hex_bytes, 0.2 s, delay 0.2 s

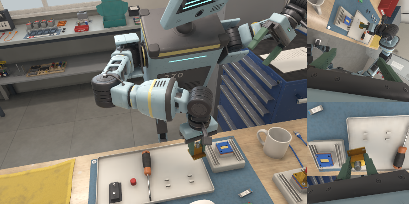R 105 627 532, 0 100 1, -94 0 -34, 32. L 332 376 718, -64 71 -29, -64 -70 -30, 110. Base. Camera 740, -4 61 79, 100 7 0

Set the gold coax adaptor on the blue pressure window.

7C35FA7F77FA7F88D1C8A800800800800800800000800800800
